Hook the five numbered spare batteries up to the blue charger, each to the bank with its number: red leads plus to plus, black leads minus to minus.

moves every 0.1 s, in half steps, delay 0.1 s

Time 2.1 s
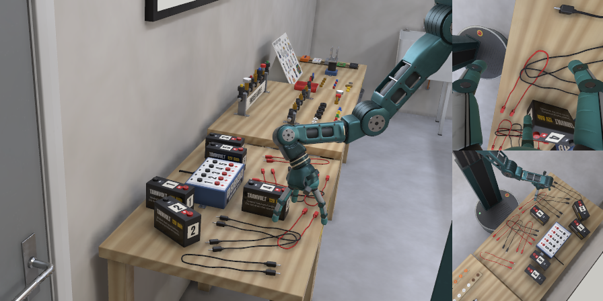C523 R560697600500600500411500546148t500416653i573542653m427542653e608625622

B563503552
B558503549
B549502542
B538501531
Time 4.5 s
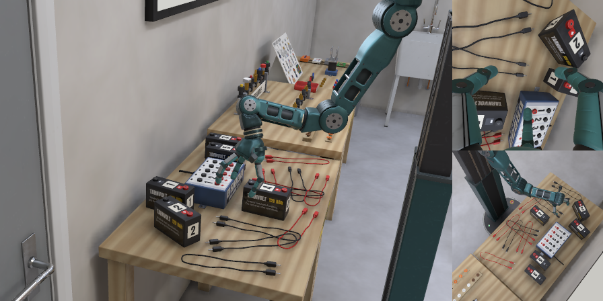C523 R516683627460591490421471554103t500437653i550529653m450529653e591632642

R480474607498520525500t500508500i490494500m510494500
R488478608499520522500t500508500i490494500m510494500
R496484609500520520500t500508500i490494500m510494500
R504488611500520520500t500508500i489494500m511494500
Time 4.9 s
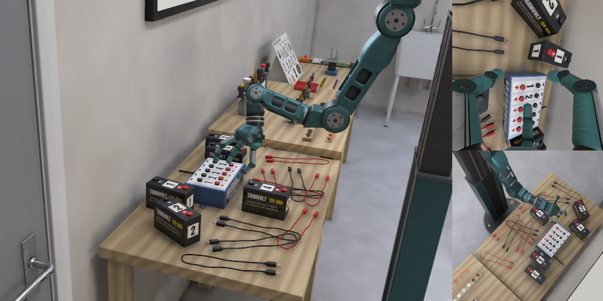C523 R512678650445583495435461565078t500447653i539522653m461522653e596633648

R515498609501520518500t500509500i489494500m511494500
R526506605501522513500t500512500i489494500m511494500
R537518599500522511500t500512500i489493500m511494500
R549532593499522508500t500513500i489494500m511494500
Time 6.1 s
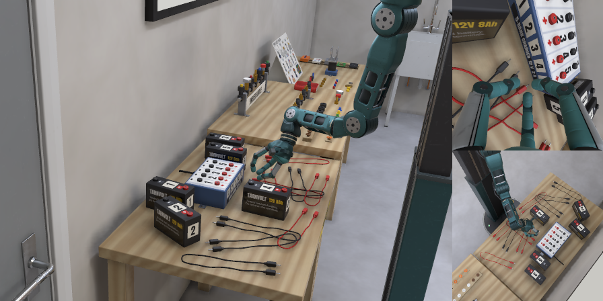C523 R543707683439579506468468589025t500477652i517510652m483510652e617638649

R517522492t500510496i487492493m513492493
Rt500501500i501501500m499500500
Rt500499501
hold
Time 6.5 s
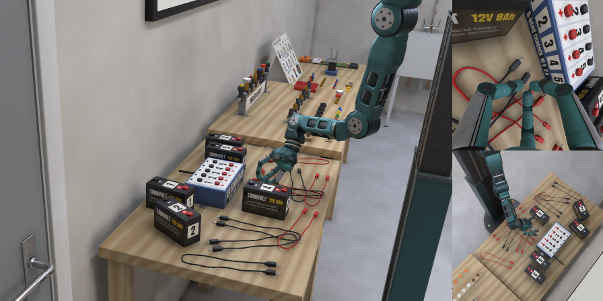C523 R546710682440579506468470590019t500480651i515508650m485508651e618638649

Ri504502502m496502502
hold
R498502499t500503500i499499501m501499501
R486514503498494499500t500504498i496498498m504498498
R474528508499488497500t500513494i485491492m515491492
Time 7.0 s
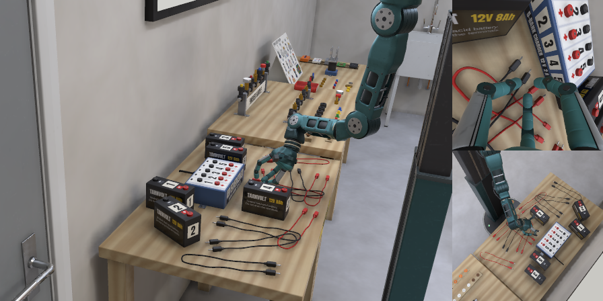C523 R545710682440580506468470590025t500479653i518511653m482511653e618638649

R473538508t500503499i497498499m503498499
R479542504t500508497i490494495m510494495
R489532500t500494503i507504504m493504504
R498522499t500494503m490506506
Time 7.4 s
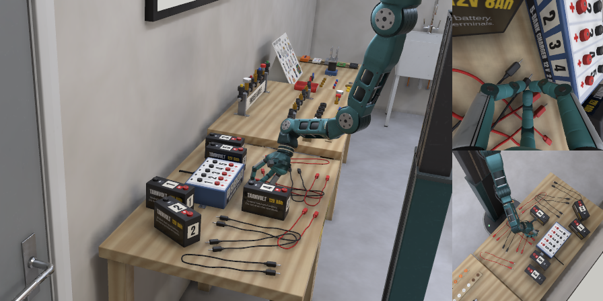C523 R540716683440580502463470588005t500487649i510506649m493504647e611636655

R499522502t500491505m486508508
Rt500491505i503502502m484509509
R498520499499500497500t500494504m481511511
R499518497m477513513
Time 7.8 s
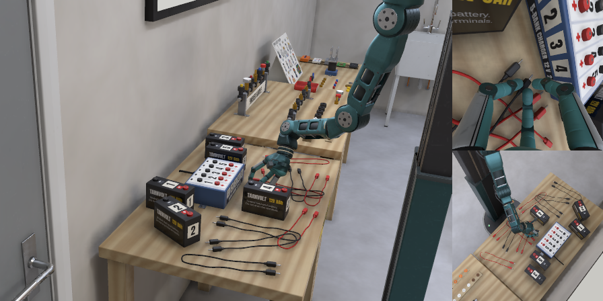C523 R540717683440580502463470588011t500481653i516509652m496502644e610636656

Rm474515513
R500518496t500498501m472516514
R500516496m469518514
R499514497t500498500m467519514
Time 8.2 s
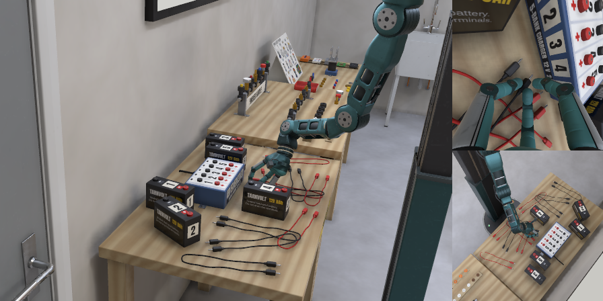C523 R540717683439579502463469588013t500480654i516509653m495503646e610636656

R498514499t500501499m464521513
Rt500503498m463521513
Rm462522512
Rm461523512
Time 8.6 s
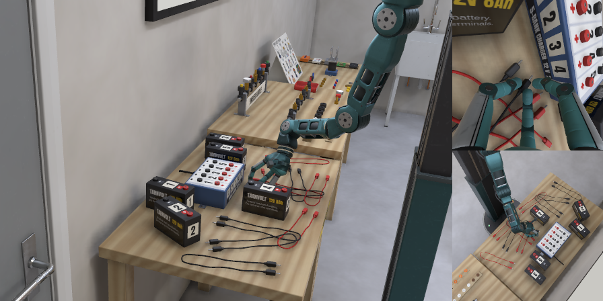C523 R540716682439580502463470588014t500480653i516509653m494504647e610636656

Rm459523511
Rt500504500i496498500m484509510
Rt500505500i495497500m494504506
Rt500505500m496502505
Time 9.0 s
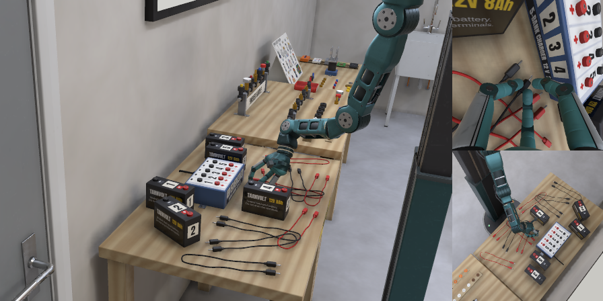C523 R540716682439579502463470588010t500483653i515508653m494503648e610636656

Rt500501500i495497500m496502505
Rt500501499i495497500m496502505
Ri495497500m495503506
Ri494496499m495503506
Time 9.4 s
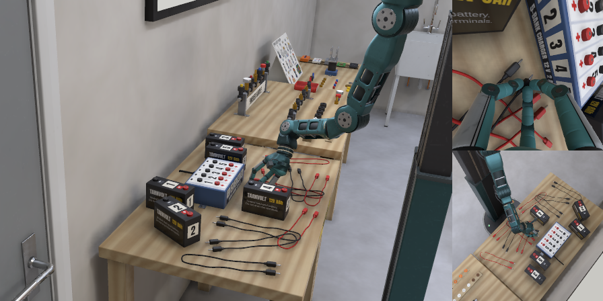C523 R540717683440580502463470588003t500482653i511506654m500500647e610636656

Ri493496498m495503505
Rt500503499i495497497m492504505
Rt500508497i488493493m498501502
Rt500513494i482490488m503498498
Rt500515492i479488486m507496495
R500508500t500514493
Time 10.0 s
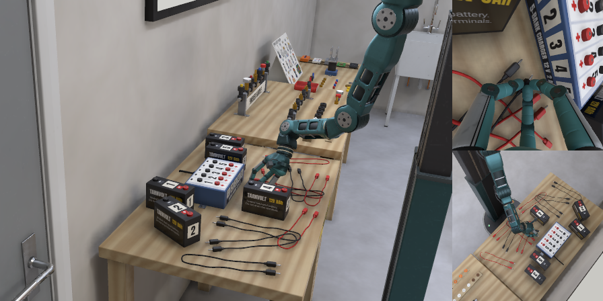C523 R540717683440580502463470588003t500484653i510506654m501499647e610636656

R499498502m505497497
R500488500t500508496i482490489m501499499
R500476500t500506497i485491491m500500501
R500470500t500500501i494496498m493504507
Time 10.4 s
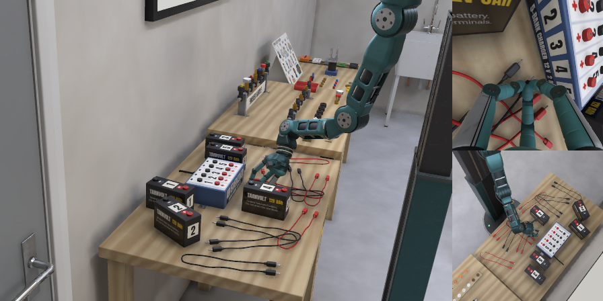C523 R540717683440580502463470588002t500487651i510506654m503498646e610636655

R503476499t500502501
R501484498t500503501i493496498
Rt500505500
Rt500506500
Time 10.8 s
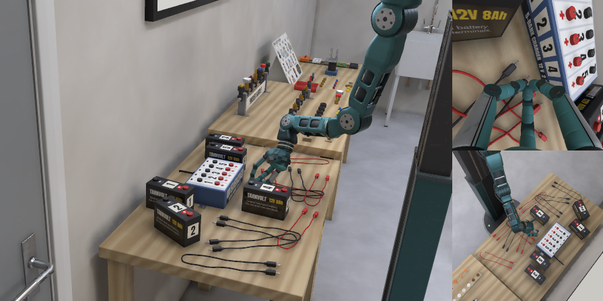C523 R540711682440580502463470588001t500488653i509505655m497502652e612637654

Rt500506499
Rt500498499i502501498m494504500
Rt500492499i508504498m489506500
Rt500489499i510506498m488507499
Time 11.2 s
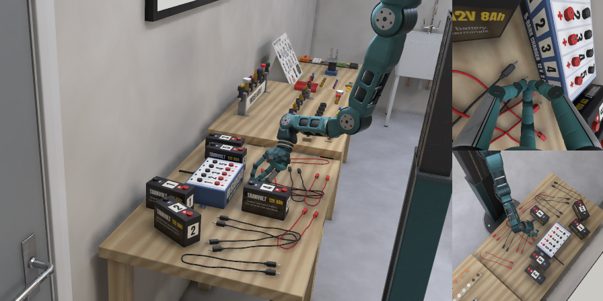C523 R540711683440580502463470588001t500490653i508505654m494504653e612637654

hold
Rt500495500
hold
hold
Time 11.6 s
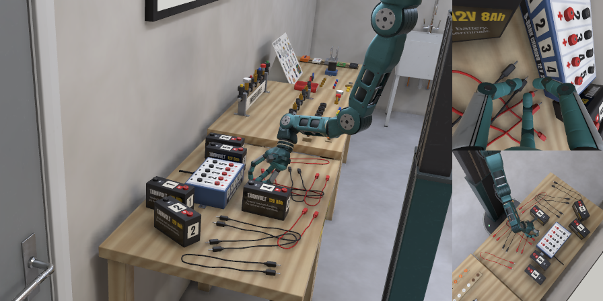C523 R540711683440580502463470588025t500479653i518510652m482510652e612637654

hold
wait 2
R514496502499502506500
R527494503501502512500
R533494504501502513500
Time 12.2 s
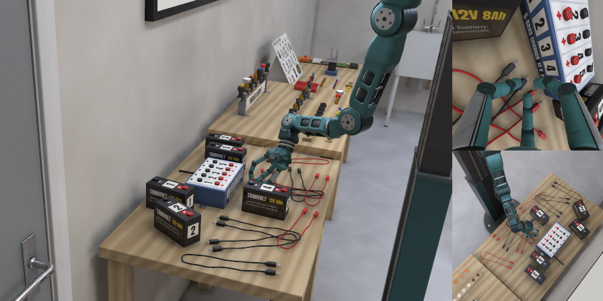C523 R543711683437578503465469588025t500479653i518510652m482510652e615638652

R527496503501502512500
R515498500
R504500500
hold
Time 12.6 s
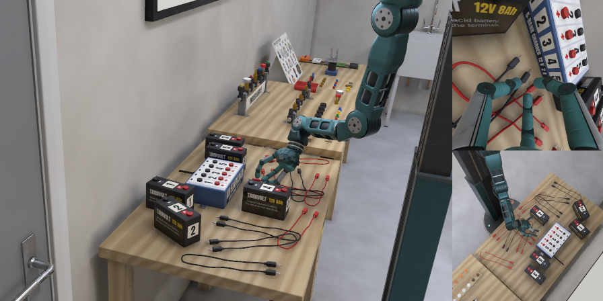C523 R546710683433574504467466588025t500479653i518510652m482510652e618638649

hold
hold
R485514500500502500500
R469528502
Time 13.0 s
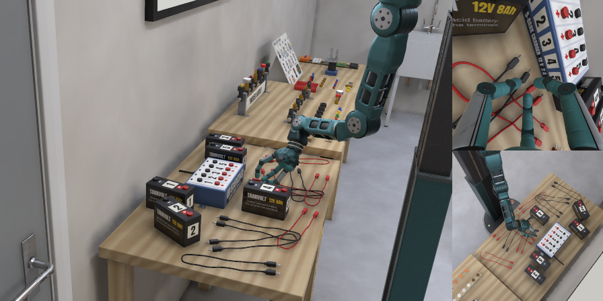C523 R546710683433575504467467588025t500479653i518510652m482510652e618638649

R466538503
R475538502
R488530501
R497518501
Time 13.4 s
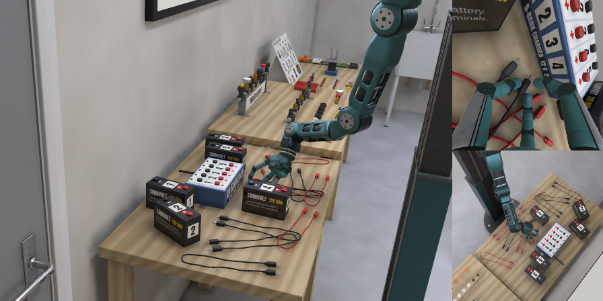C523 R540717684433574504468467589023t500481651i518510652m483510652e612637655

R502514501m499501501
Rt500496502
hold
Rt500495502
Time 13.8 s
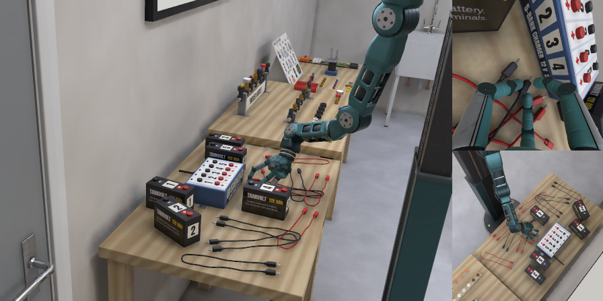C523 R540718684433574504468466589022t500482651i518510652m483510652e612636655

Rt500494503m497501502
hold
R502510501t500493503m497502502
R502508501
